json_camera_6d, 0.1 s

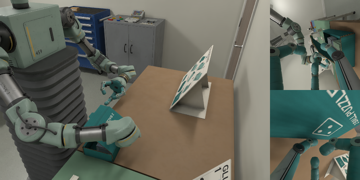R -53 204 869, -9 30 95, 43 -85 31, 10, tips 0 0 147, 17 9 108, -17 10 109. L -133 42 984, -40 60 -69, -21 68 70, 41, tips 0 25 154, 26 -15 131, -26 -15 132. Base. Camera 688, 1 -85 -53
{"right": {"position": [-0.053, 0.204, 0.869], "rotation": [-0.896, -0.440, 0.051, 0.433, -0.846, 0.311], "gripper": 0.010, "thumb": [0.000, 0.000, 0.147], "index": [0.017, 0.009, 0.108], "middle": [-0.017, 0.010, 0.109]}, "left": {"position": [-0.133, 0.042, 0.984], "rotation": [-0.894, -0.424, 0.148, -0.206, 0.679, 0.704], "gripper": 0.041, "thumb": [0.000, 0.025, 0.154], "index": [0.026, -0.015, 0.131], "middle": [-0.026, -0.015, 0.132]}, "base": [0.000, 0.000, 0.000]}

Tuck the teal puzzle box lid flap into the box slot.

{"right": {"position": [-0.054, 0.205, 0.871], "rotation": [-0.896, -0.440, 0.050, 0.433, -0.846, 0.312], "gripper": 0.014, "thumb": [0.000, -0.005, 0.149], "index": [0.017, 0.009, 0.109], "middle": [-0.017, 0.010, 0.109]}, "left": {"position": [-0.133, 0.042, 0.984], "rotation": [-0.894, -0.424, 0.148, -0.205, 0.679, 0.705], "gripper": 0.139, "thumb": [0.000, 0.076, 0.149], "index": [0.070, -0.040, 0.146], "middle": [-0.070, -0.041, 0.147]}, "base": [0.000, 0.000, 0.000]}
